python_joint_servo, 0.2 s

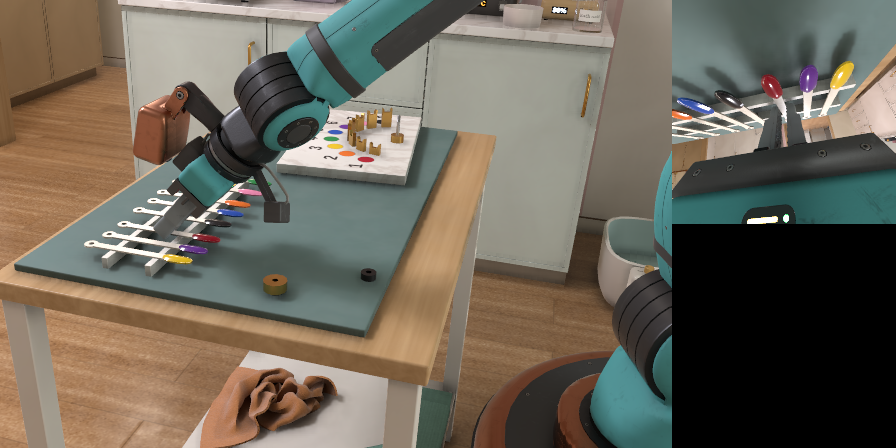R joints -20 1 128 -45 17 57, 687 175 757, 65 2 -76, -3 100 -1, 9. Camera 254 881 1138, 27 -87 -42, -95 -31 4
arm.servo_j([-0.341, 0.010, 2.234, -0.781, 0.291, 0.992])
arm.gripper.move(0.009)

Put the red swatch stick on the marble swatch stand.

arm.servo_j([-0.342, -0.004, 2.225, -0.764, 0.311, 0.988])
arm.gripper.move(0.006)
